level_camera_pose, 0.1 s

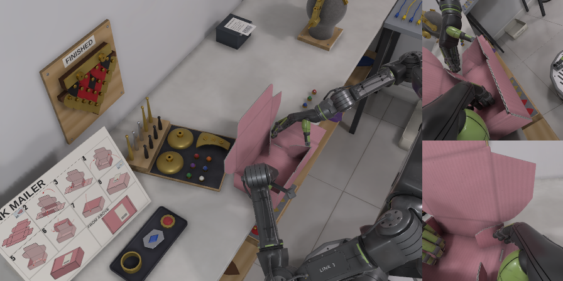R 262 1205 978, -37 71 -60, -83 4 56, 96, tips 0 -22 117, 20 103 125, 4 107 125, -13 107 122, -28 104 102. L 169 1242 804, -12 99 -1, -50 -7 -86, 68, tips 15 -3 124, 20 -84 125, 4 -89 125, -13 -89 122, -27 -89 109. Base. Camera 1262, 0 77 63, 100 0 0
R566801495463571440417504556096t500500500i500500500m500500500r500500500l500500500 L542810451488599499450493414068t500500500i500500500m500500500r500500500l500500500 B500500500

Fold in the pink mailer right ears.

R563802491462571440418503557096t522515508i503503499m500499500r500499500 L543813451488599496450491414073t501499500i502485500l499498499
